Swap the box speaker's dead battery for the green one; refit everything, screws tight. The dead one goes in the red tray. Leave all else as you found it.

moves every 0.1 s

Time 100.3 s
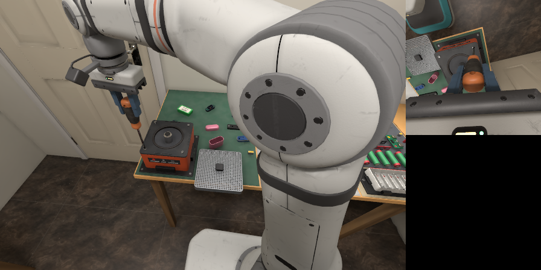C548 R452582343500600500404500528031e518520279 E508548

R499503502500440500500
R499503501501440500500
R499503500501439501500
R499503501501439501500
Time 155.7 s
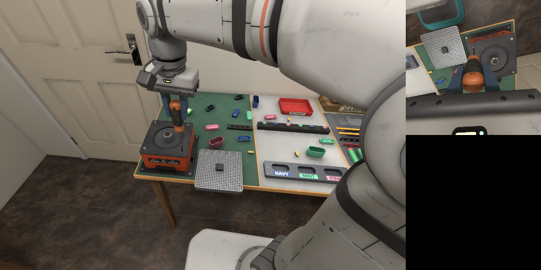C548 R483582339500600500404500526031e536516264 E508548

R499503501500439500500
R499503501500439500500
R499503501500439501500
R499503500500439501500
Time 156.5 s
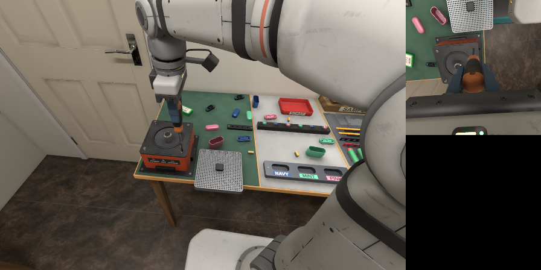C548 R483582340500600500498500400031e536516264 E508548

R499503500500439500500
R499503500500439500500
R499503500499443500500
R499503500499463501500
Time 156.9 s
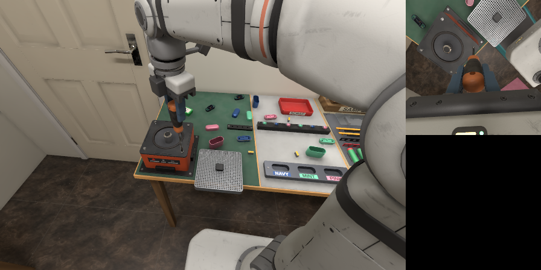C548 R483582339501600500571500429031e536516264 E508548

R500503500500485501500
hold
hold
R499498500499499500500
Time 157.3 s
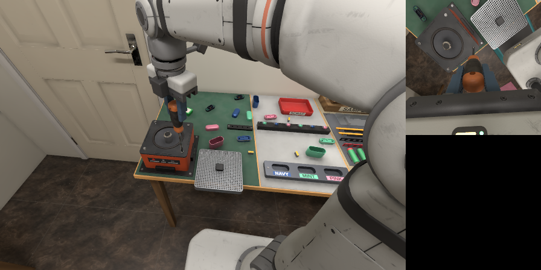C548 R483582339500600500575500433031e536516264 E508548

R499495500499503500500
R499494500500523500500
R500497500500545500500
R500499500500557500500
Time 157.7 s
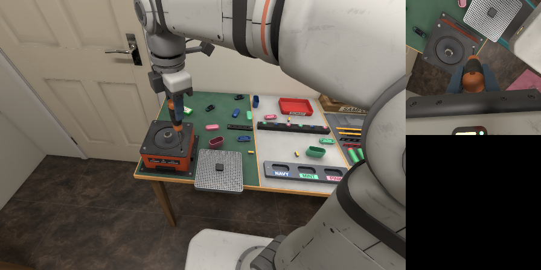C548 R483580339500600500541500409031e536516264 E508548

R500500501500560500500
R500499501500560500500
R500499500500560500500
R501500500500560500500
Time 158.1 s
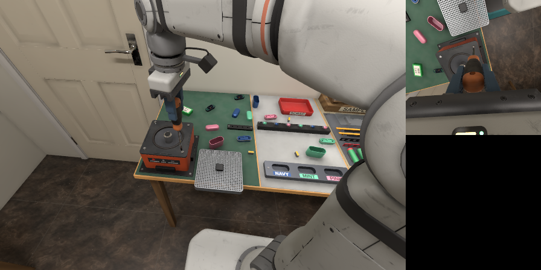C548 R483580339500600500457500410031e536516264 E508548

R501500500500559500500
R500500500500559500500
R500499500500560500500
R500499500500560500500
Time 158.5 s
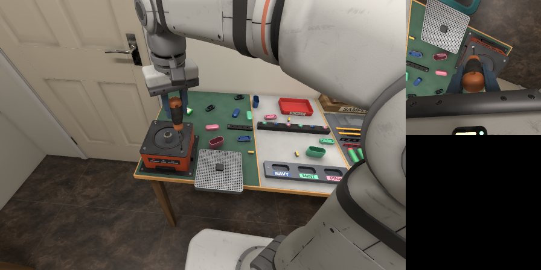C548 R483580340500600500404500473031e536516264 E508548

R501500500500560500500
R501500500500560500500
R501500500500560500500
R500499500500560500500
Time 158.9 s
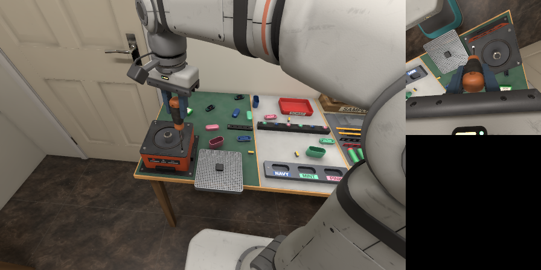C548 R483580340500600500416500555031e536516264 E508548

R500500499500560500500
R500500499500560500500
R500500499500559500500
R500499500500559500500
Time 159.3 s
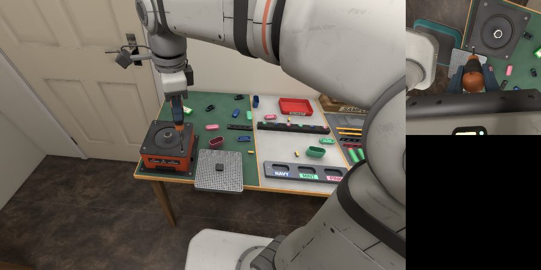C548 R483580339500600500486501599031e536516264 E508548

R500499500500560500500
R500499500500560500500
R500501499500556500500
R500504499501536500500
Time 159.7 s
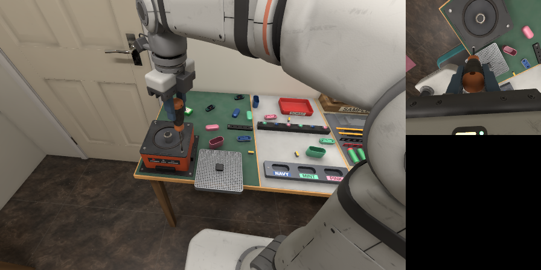C548 R483581339500600500562501579031e536516264 E508548

R500508500501511500500
R500506500500479500500
R500503501500455500500
R500503501500442500500
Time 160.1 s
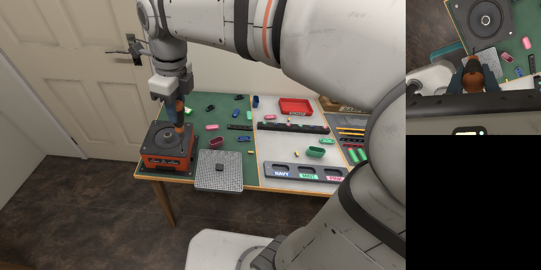C548 R483582339500600500530500595031e536516264 E508548

R500503501500439500500
R500503501500439500500
R500503501500439500500
R500503501500439500500
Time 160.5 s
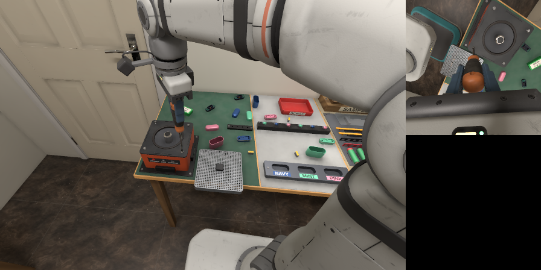C548 R483582339500600500457500590031e536516264 E508548

R500503501500439500500
R499503501501439500500
R499503501501439500500
R499503501500439500500
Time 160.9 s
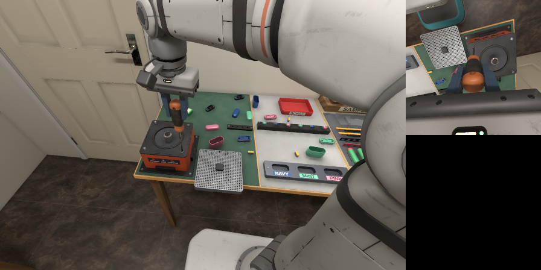C548 R483582339500600500404500526031e536516264 E508548

R499503502500439500500
R499503501500439501500
R499503501501439501500
R499503500501439501500
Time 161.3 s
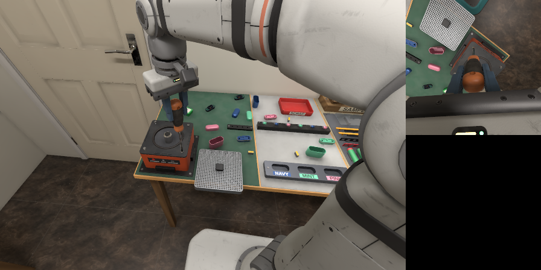C548 R483582340500600500423500436031e536516264 E508548

R499503500500439501500
R499503501500439501500
R499503500500439501500
R498503500500440500500
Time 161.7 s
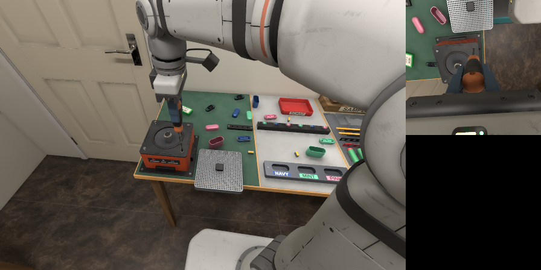C548 R483582340500600500498500400031e536516264 E508548

R498503500500440500500
R499503500500439501500
R500503500500442501500
R500503500500462501500
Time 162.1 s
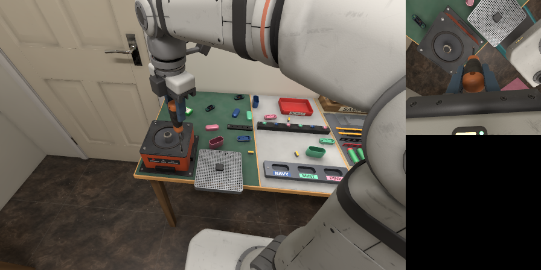C548 R483582339500600500571500430031e536516264 E508548

R499503500
hold
hold
R499498500
R499495500499503500500
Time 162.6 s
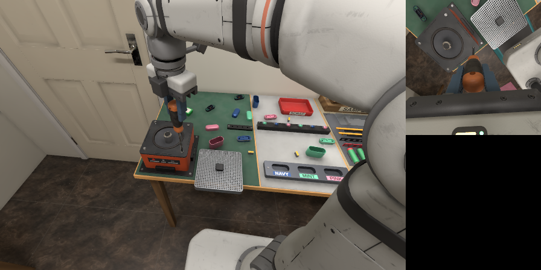C548 R483582339500600500575500433031e536516264 E508548

R499494500500523501500
R500497500500545500500
R501499500500557500500
R500500501500559500500
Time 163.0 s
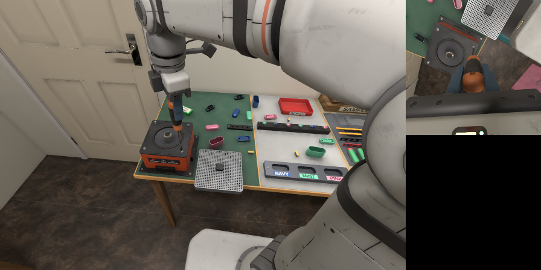C548 R483580339500600500531500405031e536516264 E508548

R500499501500560500500
R500499500500560500500
R500500500500560500500
R501500500500560500500
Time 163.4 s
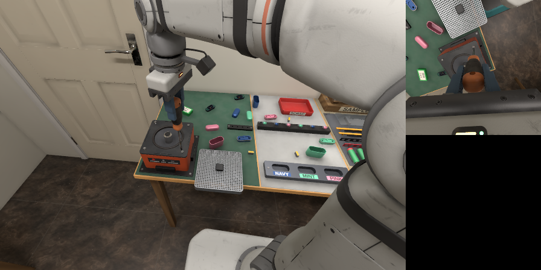C548 R483580340500600500448500414031e536516264 E508548

R501500500500560500500
R500500500500560500500
R500499500500560500500
R500499500500560500500
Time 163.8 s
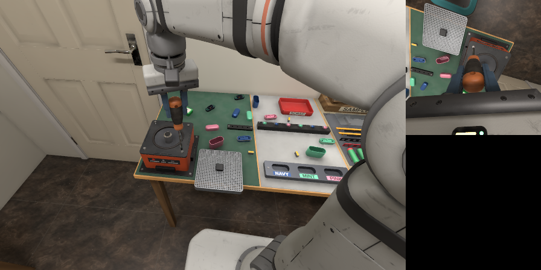C548 R483580340500600500401500483031e536516264 E508548

R501500500500560501500
R501500500500559501500
R501500500500559500500
R500500500500560500500
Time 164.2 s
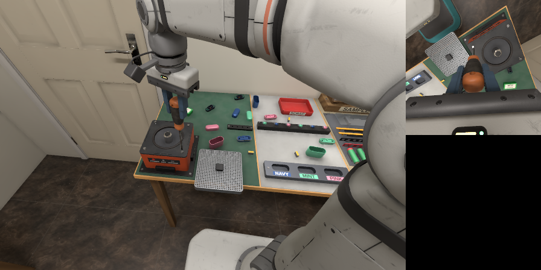C548 R483580340500600500422500563031e536516264 E508548

R500500499500560500500
R500499499500560500500
R500499499500560500500
R500500500500560500500
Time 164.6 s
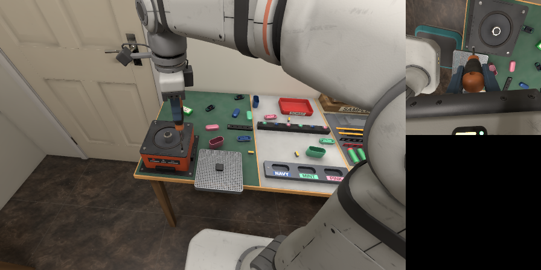C548 R483580339500600500487500599031e536516264 E508548

R500500499500560500500
R500500500500556500500
R500504500500536500500
R500507500500510500500
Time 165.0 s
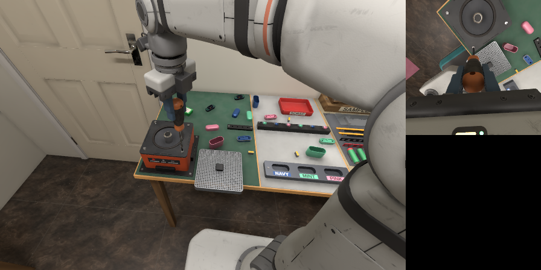C548 R483581339500600500564500576031e536516264 E508548

R500506500500479500500
R500503500500455500500
R500503501500442500500
R500503501500439500500
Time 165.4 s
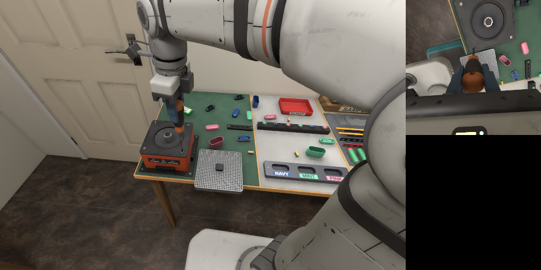C548 R483582339500600500520500598031e536516264 E508548

R500503501500439500500
R500503501500439500500
R500503501500439500500
R500503501500439500500
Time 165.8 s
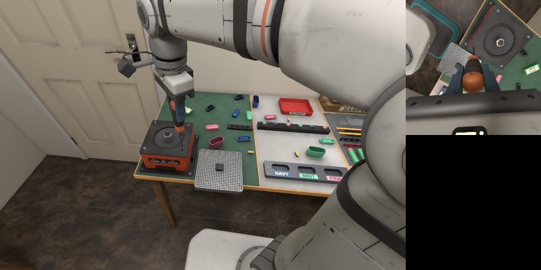C548 R483582339500600499439500579031e536516264 E508548

R499503501501439500500
R499503501501439500500
R499503501500439500500
R499503501500439500500
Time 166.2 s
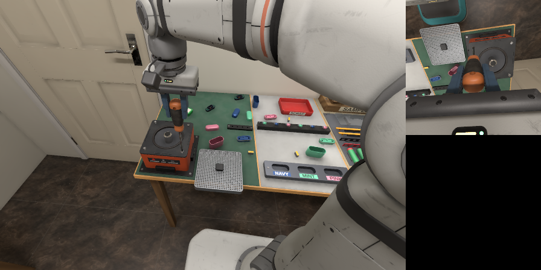C548 R483582340500600500400500505031e536516264 E508548

R499503501500439500500
R499503501500439501500
R499503501500439501500
R499503500500439501500
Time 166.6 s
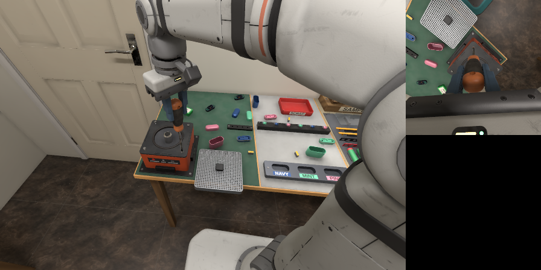C548 R483582340500600499430500428031e536516264 E508548

R499503500501439501500
R499503500500439501500
R499503500500439500500
R499503500500439500500
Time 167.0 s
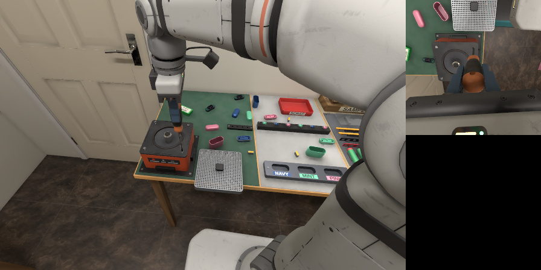C548 R483582340501600500509500400031e536516264 E508548

R499503500500439501500
R500503500500443501500
R499503500500463500500
R499503500500484500500
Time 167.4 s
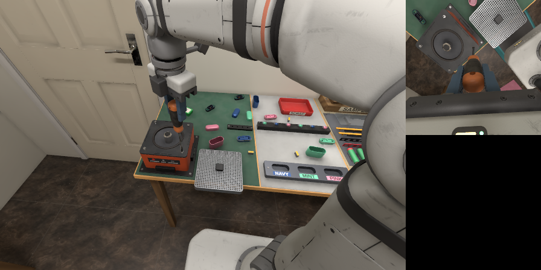C548 R483582339500600500573500431031e536516264 E508548

hold
hold
R500498500
R500494500500504501500
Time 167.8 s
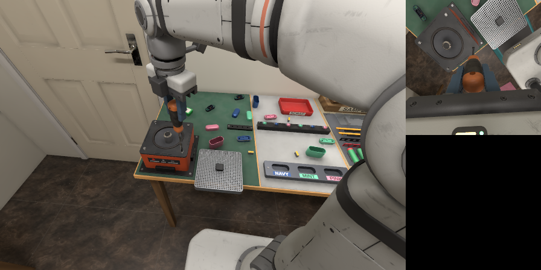C548 R483582339501600500575500434031e536516264 E508548

R500494500500524501500
R500497500500545500500
R499499501500557500500
R500500501500559500500
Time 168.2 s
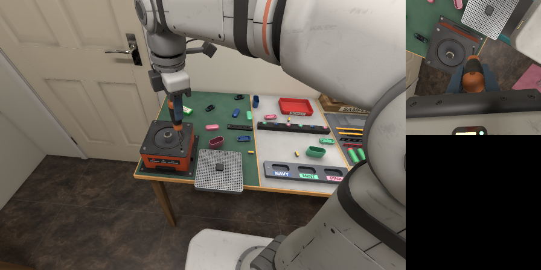C548 R483580339500600500531500405031e536516264 E508548

R500499500500560500500
R500500500499560500500
R500500500499560500500
R501500500500560500500
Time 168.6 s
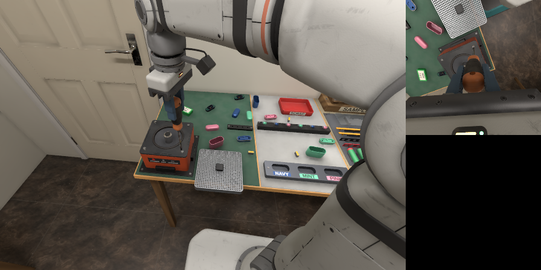C548 R483580340500600500448500414031e536516264 E508548

R501499500500560500500
R500499500500559500500
R500500500500559500500
R500500500500560500500
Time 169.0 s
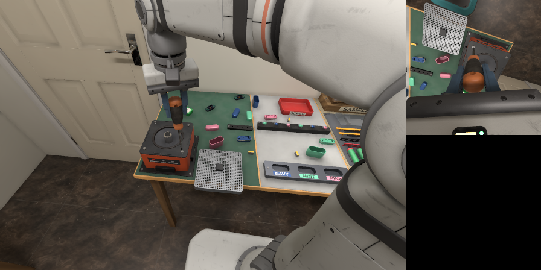C548 R483580340500600500402500483031e536516264 E508548

R501499500500560500500
R501499500500560500500
R501500500500560500500
R500500499500560500500
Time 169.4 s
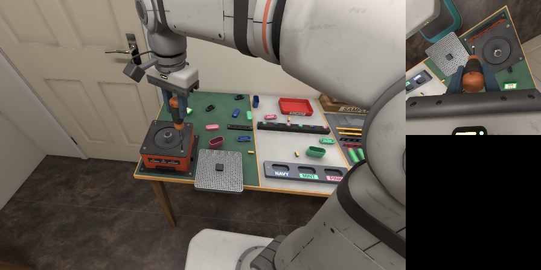C548 R483580340500600500423500563031e536516264 E508548

R500500499500560500500
R500500499500560500500
R500499500500560500500
R500499500500560500500
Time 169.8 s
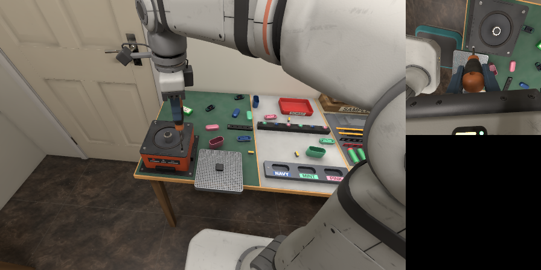C548 R483580339500600500497500600031e536516264 E508548

R500500500500560500500
R500501499500556500500
R500504499500536500500
R500507500500510500500
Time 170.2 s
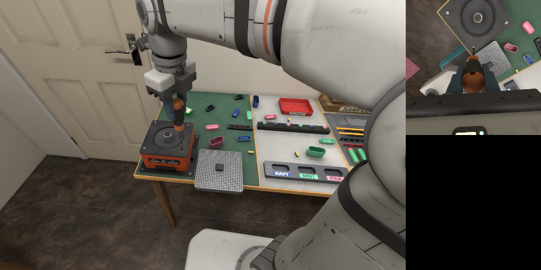C548 R483581339500600500565500576031e536516264 E508548

R500506500500479500500
R500502500500456500500
R500502500500444500500
R500502501500442500500
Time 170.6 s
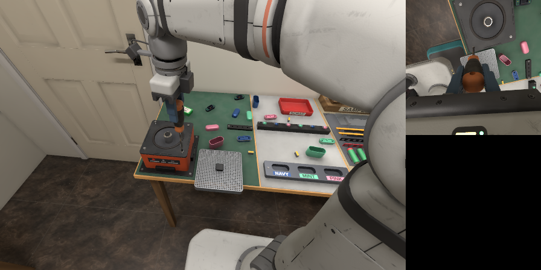C548 R483582339500600500521500598031e536516264 E508548

R500502501500441500500
R500502501500441500500
R500502501500441500500
R500502501500441500500
